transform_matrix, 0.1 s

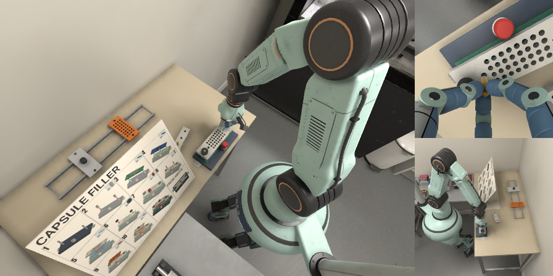R 95 -322 104, 0 0 -100, 96 -27 0, 3, tips 0 -9 146, 10 5 146, -8 4 146. Base. Camera 335 93 812, -19 -45 -87, -98 17 13
matrix: 0.273 0.962 0.003 0.095 0.962 -0.273 -0.004 -0.322 -0.003 0.004 -1.000 0.104; gripper: 0.003; thumb: 0.000 -0.009 0.146; index: 0.010 0.005 0.146; middle: -0.008 0.004 0.146
base: 0.000 0.000 0.000

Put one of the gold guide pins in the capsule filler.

matrix: 0.273 0.962 0.015 0.094 0.962 -0.273 0.011 -0.323 0.015 0.012 -1.000 0.102; gripper: 0.000; thumb: 0.000 -0.001 0.142; index: 0.000 0.000 0.140; middle: 0.003 -0.002 0.140
